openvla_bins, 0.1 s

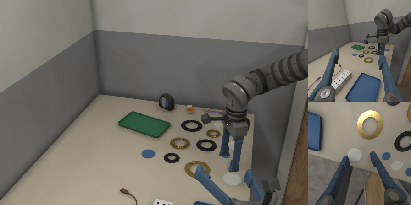R 247 188 1099, -1 89 46, -19 -46 87, 68. L 170 175 800, -27 -41 87, 93 13 35, 124. Camera 773, -1 -87 -49

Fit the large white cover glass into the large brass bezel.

130 132 130 130 133 130 140 128 128 128 128 128 128 255
